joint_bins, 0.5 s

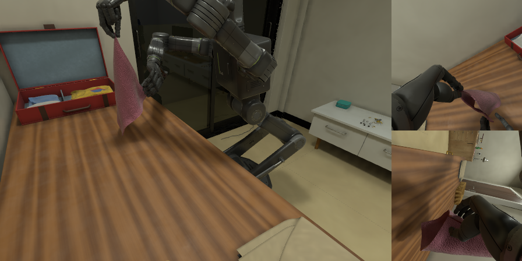R joints 106 30 -94 109 79 -24 -52, 516 92 162, 73 42 -54, -50 87 0, 36, tips 15 21 124, 21 73 125, 4 72 125, -12 73 122, -27 75 109. L joints 135 17 -86 64 78 -105 66, 596 126 391, 0 0 -100, -90 -43 0, 0, tips 11 -37 126, 24 -48 125, 7 -54 127, -10 -43 56, -22 -42 51. Torso joints 172. Base. Camera 577 960 471, -27 -82 -51, -95 31 0

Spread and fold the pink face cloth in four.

128 128 128 128 128 128 128 97 128 128 128 128 128 128 128 128 128 128 128 128 128 128 128 128 128 128 128 128 128 128 0 128 128 128 128 128 128 128 128 128 128 128 128 128 128 128 128 128 128 128
